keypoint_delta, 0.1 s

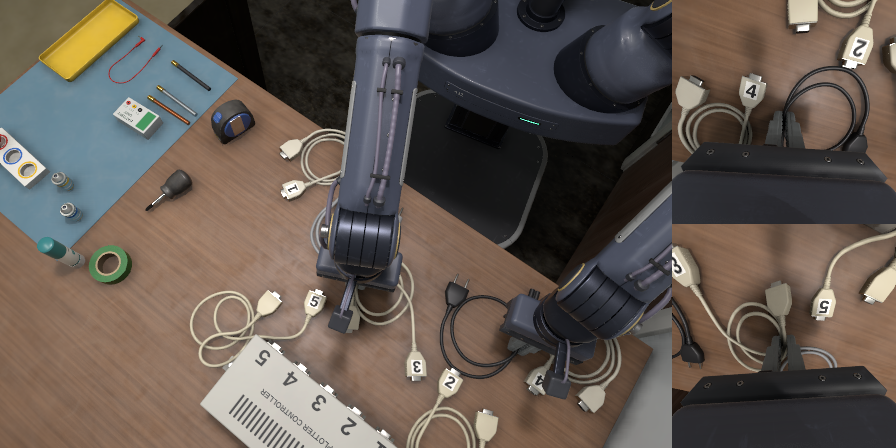R 33 734 172, 0 100 1, -98 0 22, 9. L 284 755 75, -6 99 -13, -91 0 42, 5. Camera 771, 0 94 34, 100 0 0

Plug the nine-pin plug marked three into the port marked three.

R515510497494500497505499503 L500500500477500511523500489
